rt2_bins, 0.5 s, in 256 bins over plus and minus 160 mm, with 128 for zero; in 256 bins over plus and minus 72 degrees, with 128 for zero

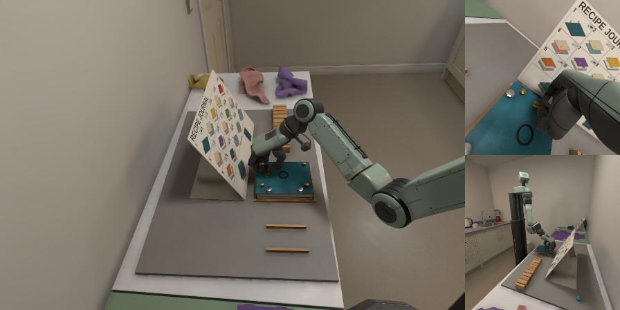R 540 -377 62, 3 0 -100, 100 4 3, 1, tips 23 40 129, 24 68 131, 8 53 80, -13 50 71. Base. Camera 499 372 817, 15 -73 -67, -99 -12 -8

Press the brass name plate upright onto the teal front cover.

0 128 125 129 128 128 124 255 128 128 128 128 129 129 128 128 129 128 128 129 128 128 128
